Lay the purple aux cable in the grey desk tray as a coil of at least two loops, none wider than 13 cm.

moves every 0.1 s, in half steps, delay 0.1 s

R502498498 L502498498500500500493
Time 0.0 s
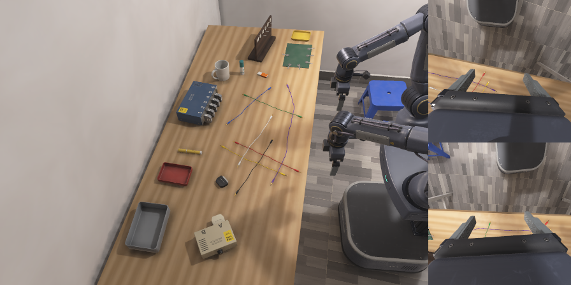C553 R606792512500600500488500401110e678705523 L583790431500600500488500401110e640707384

L487504502500492500500
L466514506500480502479
R500500500 L441526512502464502500
L420536516502452502478
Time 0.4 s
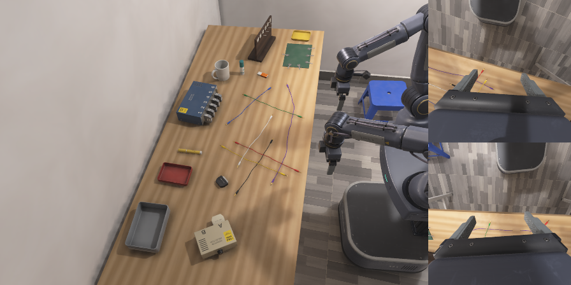C553 R606792512500600500488500401110e678705523 L576793433499600500502500400089e635709388

L407546518502444502500
L405550519502442502486
L405554517502442502500
L407558518501444504488
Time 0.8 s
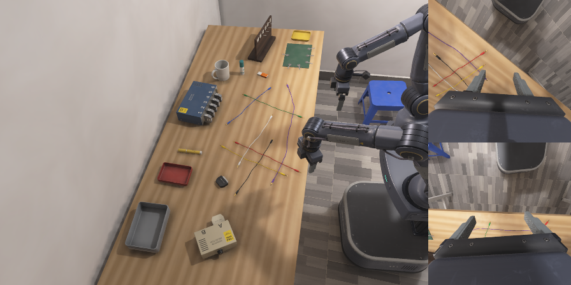C553 R606792512500600500488500401110e678705523 L556804437499600500542501409061e620718399

L412560516503446505500
L414562517503448505490
R502498498 L418564516504450503500
L426564513504454503495
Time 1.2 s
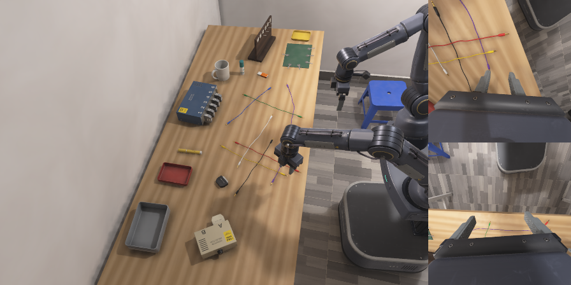C553 R606792512500600500488500401110e679705523 L538817441497600501573503431040e607733409

L439556511504462503500
L454542508502472502500
L473524505502484502500
hold
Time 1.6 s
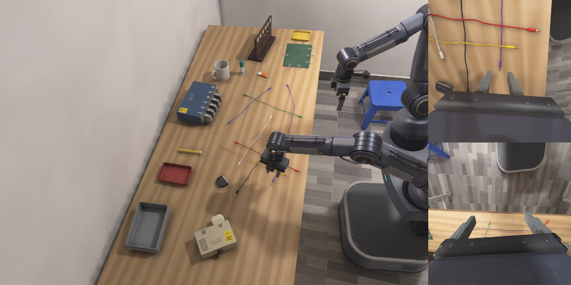C553 R606792512500600500488500401110e679705524 L528826443496600501585504448035e601744414

L500500498500498502500
hold
L502500498500500500493
L502514498500500498500
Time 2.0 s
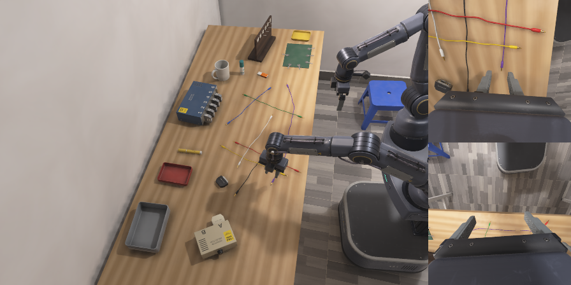C553 R606792512500600500488500401110e679705524 L527827443495600501586505449035e600746414

L507536497499500496491
L509556496497502493500
L507564497
L504556499500500498500
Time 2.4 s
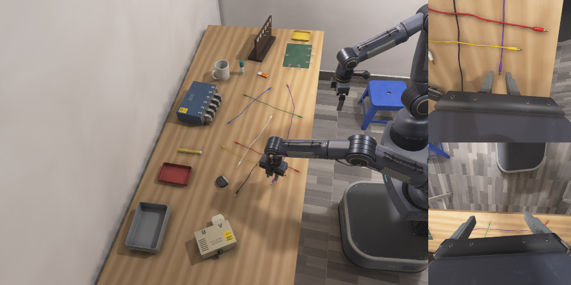C553 R606792512500600500488500401110e679705523 L528836442499600500586501449026e598750415

L504540499500500500474
L502524498
hold
hold
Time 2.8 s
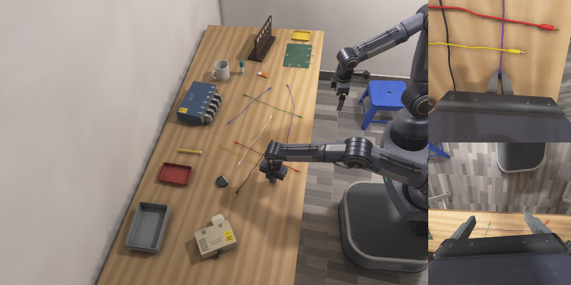C553 R606792512500600500488500401110e679705523 L528843442499600500586501449006e596754416

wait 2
L505504497
L514504492500496500500
L525504484500492498500
L538504479500490498500
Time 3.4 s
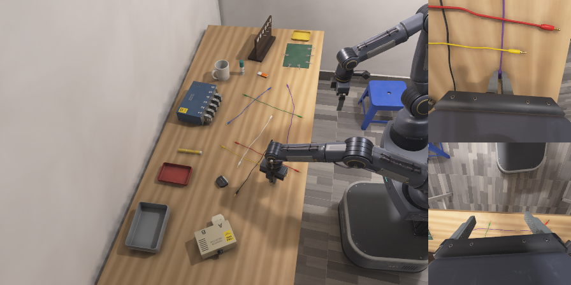C553 R606793512500600500488500401110e679705523 L529843442499600500587501450006e597752415

L547502474500488498500
L551500475500488498500
L551498477500488498500
L544496482500488500500
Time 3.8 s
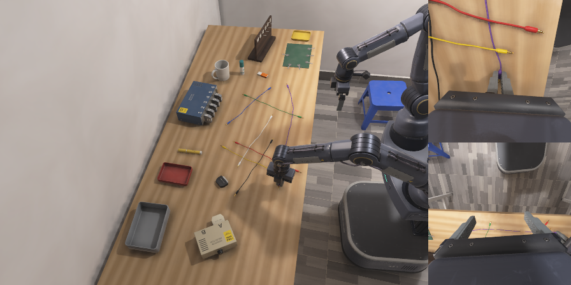C553 R606792512500600500488500401110e679705524 L538843437500600501591501457007e601742412

L535496484500488500500
L520496491
L509498498
hold
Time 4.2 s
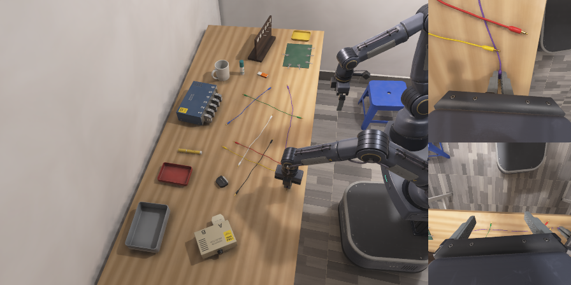C553 R606792512500600500488500401110e679705523 L544843435500600501593501463006e604738411

hold
hold
hold
L502498498
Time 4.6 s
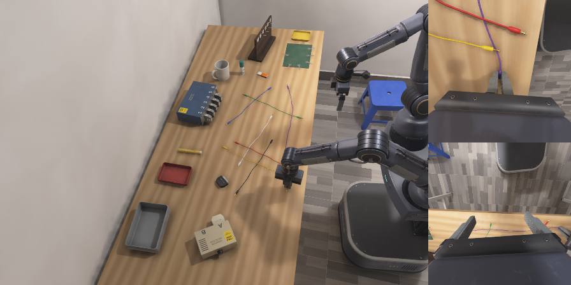C553 R606792512500600500488500401110e679705523 L544843435500600501593500463006e604738411

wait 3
R509498518500504500495 L513496494500496500500
R517498542500510500485 L528496489500490500500
R525496565500516500500 L545494486498486500500
R528496580500520500481 L555494486498482500500
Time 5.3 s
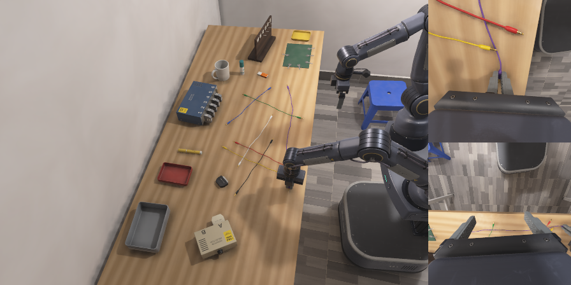C553 R608792518500600500483500401098e682705524 L548842433500600501595500468006e606734410

R531496589502522500500 L563492487500482500500
R532496591502522500490 L565488488500482500500
R532494589500522500500 L567484490500486500500e534460490
R532494591500522500490 L570480495498488500500
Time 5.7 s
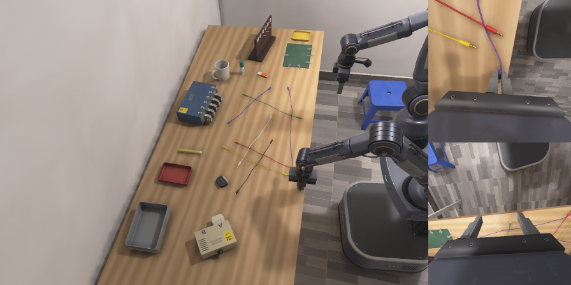C553 R615792537500600500468500405076e687705524 L561841431499600500598501480006e614725409

R534496594502522500500 L573472501500490498500
R534496592502522500490 L569464511500492498500
R534496594502522500500 L568456518
R532496591500522500494 L565452524500496500500
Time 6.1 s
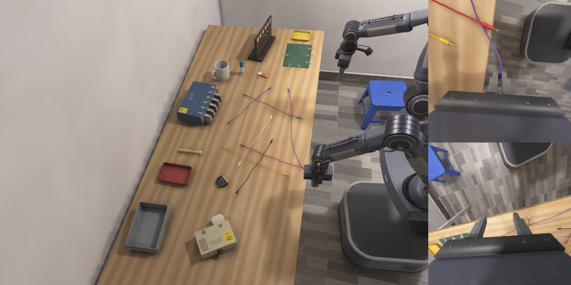C553 R620791554500600500454500411056e688705524 L574835431500600500599500486006e621718409

R528496578500520500500 L562448530
R522496555502514500500 L555446534
R513496529502508500500 L550442540498502498500
R504498509 L543442542500506498500
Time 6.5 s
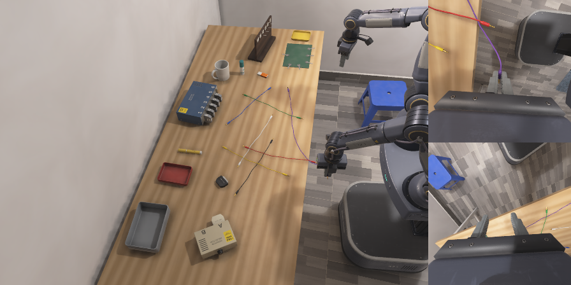C553 R627790572500600500442500418050e684705525 L588823439500600500599500488006e636709408

L533446543500508500500
L526454537500508500500
L514474521
hold
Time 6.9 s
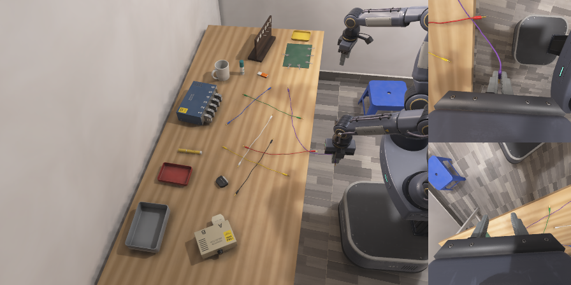C553 R627791572500600500442500419050e684706525 L594813448500600500599500483006e642706408

hold
hold
L502498498
hold
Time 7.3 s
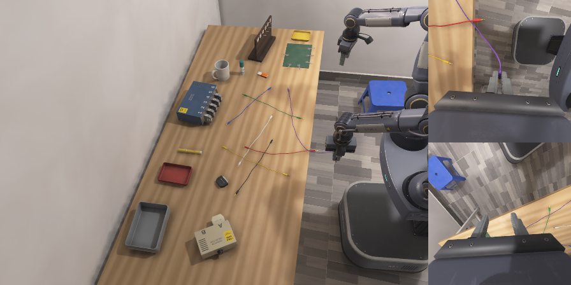C553 R626790572500600500442500419050e684706525 L594813448500600500599500483006e642706408

R503496496
hold
hold
hold
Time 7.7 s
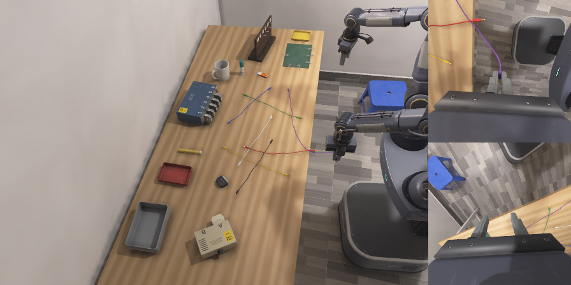C553 R627790572500600500442500419050e684705525 L594812448500600500599500483006e642706408

hold
hold
hold
R489504474498494500500
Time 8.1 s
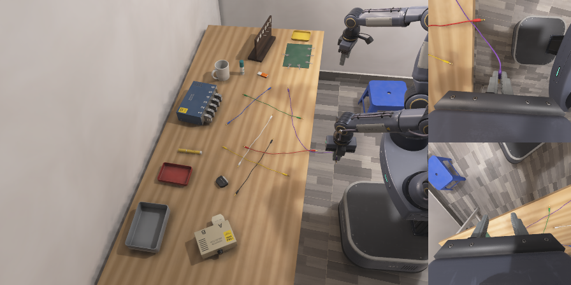C553 R627790572500600500442500419050e684705525 L594813448500600500599500483006e642706408

R475510449494488499495
R457518421492482501500
R448524405490478500492
R442530392488474500500
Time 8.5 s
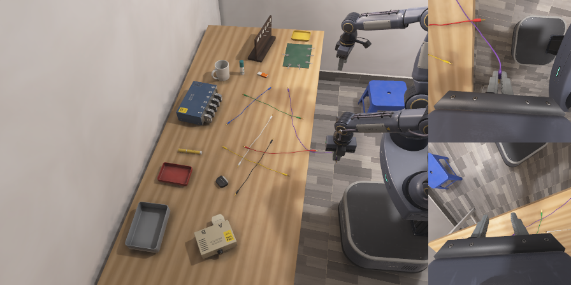C553 R620793560500600496450496414043e682706526 L594813448500600500599500483006e642706408

R441534392486474501497
R441536390485474503500
R442536392487476504497
R441538390487476504500
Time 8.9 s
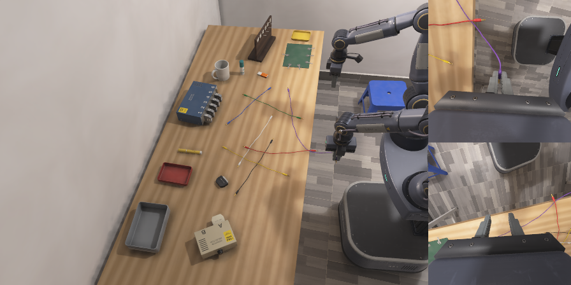C553 R607801538501599486467487406036e672707527 L594813448500600500599500483006e642706408

R444538396487476506497
R444542396487476506500
R445542400487476506500
R447544403487478506500
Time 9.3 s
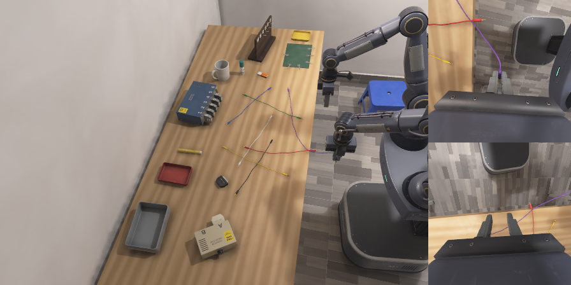C553 R596809518502598478482479404033e661710527 L594813448500600500599500483006e642706408

R450544407489478506495
R453544412489480506500
R454542418489482506500
R463536434491486506500
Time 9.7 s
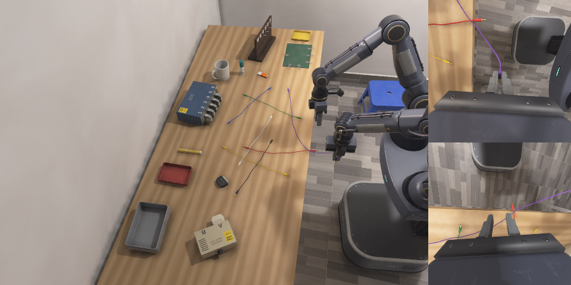C553 R585818499503596470499471404028e646716525 L594813448500600500599500483006e642706408

R476524455495490505500
R488512475
hold
hold
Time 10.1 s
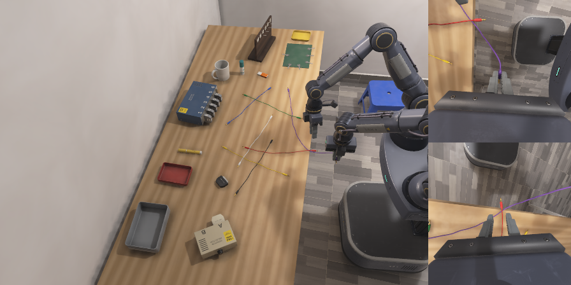C553 R579824488503594466507466406028e637720523 L594813448500600500599500483006e642706408

hold
hold
hold
R502500500
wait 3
R508516491498502500496
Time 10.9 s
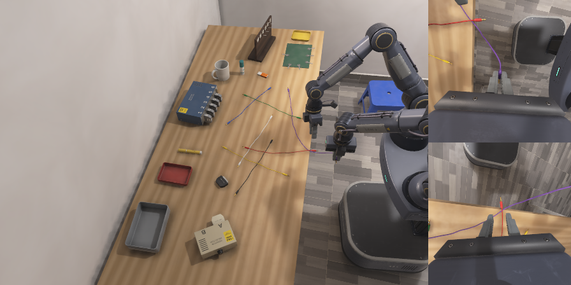C553 R579825489502594466507466406028e637720523 L594813448500600500599500483006e642706408

R513536482498506500494
R516550477500508500500
R515556472500506500500
R511556474500504500500
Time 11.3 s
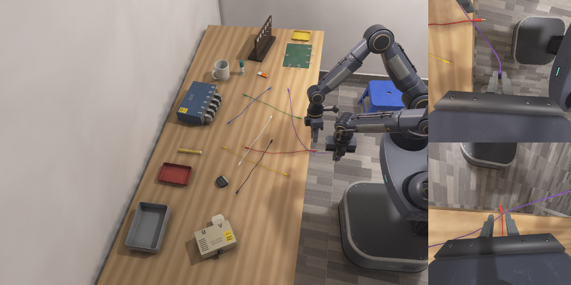C553 R581833485501594466503466406022e633723522 L594813448500600500599500483006e642706408

R506552479
R503540484
R502528488500500500478
R501514492
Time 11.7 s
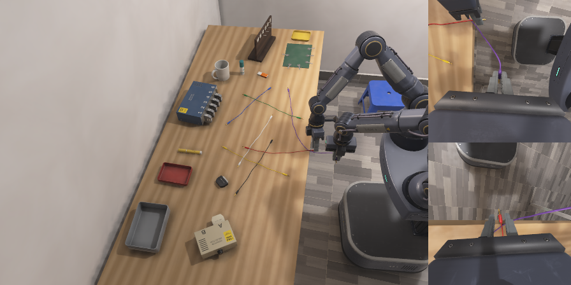C553 R582843481501594466502466406015e627728521 L594813448500600500599500483006e642706408

hold
hold
hold
hold
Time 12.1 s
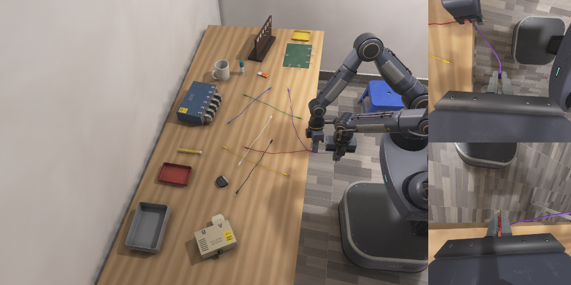C553 R582844480501594466502465406007e627728520 L594813448500600500599500483006e642706408

R500486502502502500500 L509504496
R497470504504504499500 L518508493500498500500
R493452503507506497500 L528512491500496500500
R488444500507508493500 L533516488500496500500
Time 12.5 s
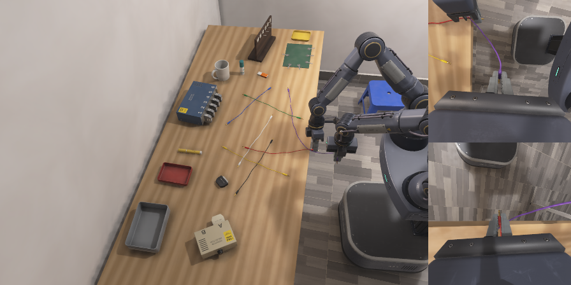C553 R582842481501594467500467406007e628726520 L596814447500600500599500484006e643706407

R472454487512518488500 L535520486502496500500
R457472470515526484500 L537520486502494500500
R453486455515528484500 L537518486500494500500
R452490449513528486500 L537518486500494500500
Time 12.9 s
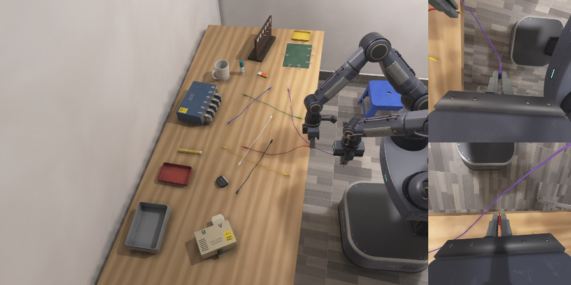C553 R575832477506597475484476404007e627724507 L604818444500600500599500488006e646705406

R455494443513528486500 L533516488
R457496443512526488500 L526512493500498500500
R457500443512526490500 L515506497
R459504444514528490500 L506502499
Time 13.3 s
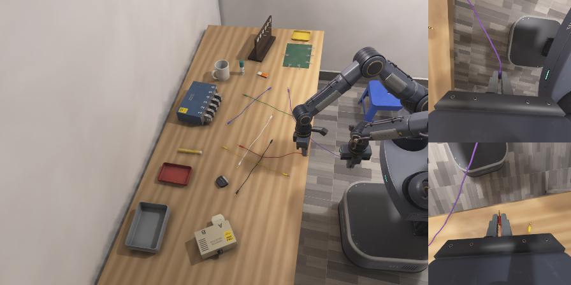C553 R566831467511598482465487407007e621729497 L609821442500600500599500490006e647704406

R466518451514526492500
R473532458511520494500
R485540473507512497500
R493542482504508499500
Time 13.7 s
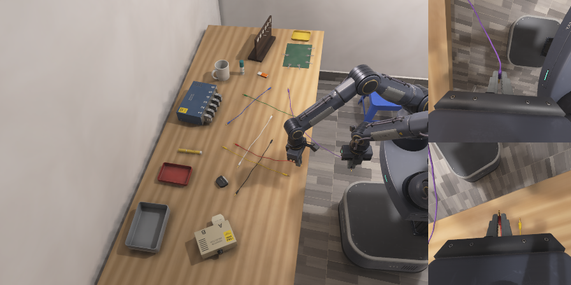C553 R558835456515598489449498414007e615738484 L610822442500600500600500490006e648704406

R499532494
R500522498
R500510500
hold
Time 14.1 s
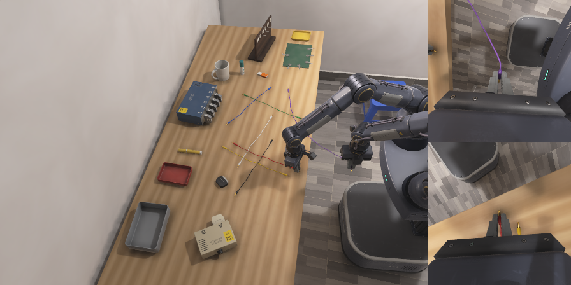C553 R557842454515598490445500416007e612744481 L610822442500600500600500490006e648704406

hold
hold
hold
hold
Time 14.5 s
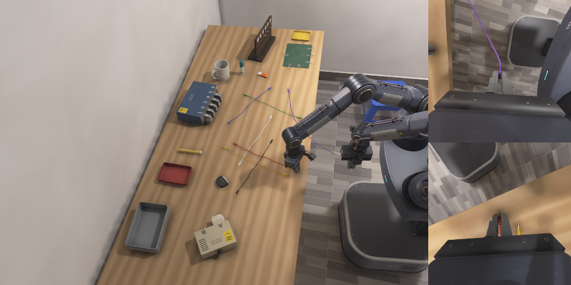C553 R557843454515598490446500416007e612744481 L610822442500600500600500490006e648704406

L502500502
hold
hold
hold
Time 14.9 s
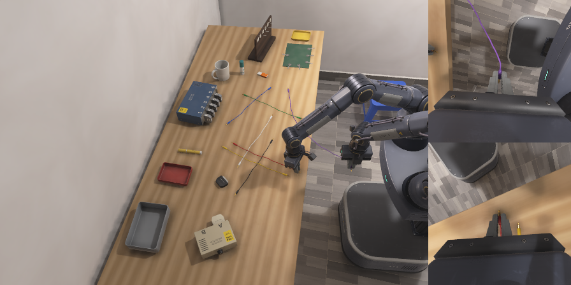C553 R557843454515598490446500416007e612744481 L610822442500600500600500490006e647704406

hold
hold
hold
hold
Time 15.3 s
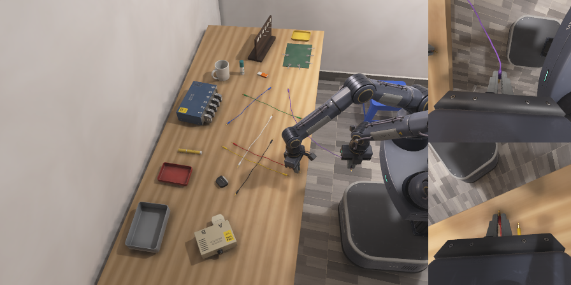C553 R557843454515598490446500416007e612744481 L610822442500600500600500490006e647704406

hold
hold
hold
R502498500500500500513
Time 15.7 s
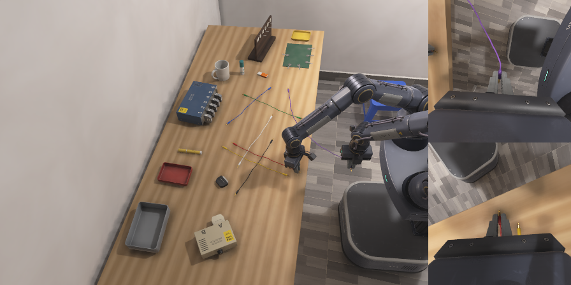C553 R557843454515598490446500416007e612744481 L610822442500600500600500490006e647704406

hold
hold
hold
R502500500
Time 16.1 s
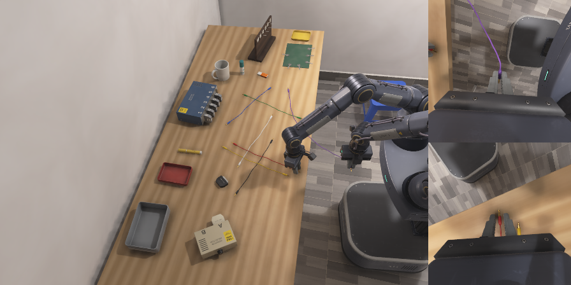C553 R557843454515598490446500416020e612744481 L610822442500600500600500490006e647704406

hold
R502492500
R502476500
R502454500
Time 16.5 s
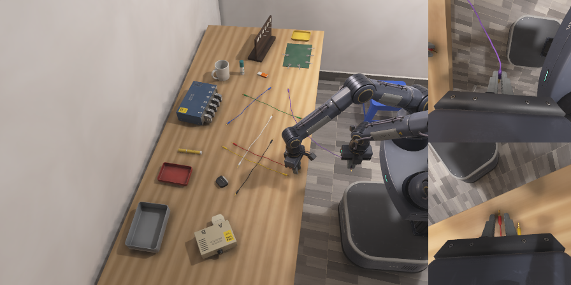C553 R557842454515598490446500416020e612744481 L610822442500600500600500490006e647704406

R503428505
R506420525502498502500
R511426561503496505500
R518444591503494505503
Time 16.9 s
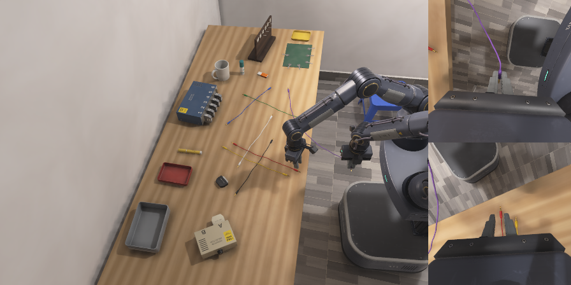C553 R558827458514599491447500416020e618733485 L610822442500600500600500490006e647704406

R521456609503494507500
R523468620503494507500
R524476624503494507500
R524486624505494507500
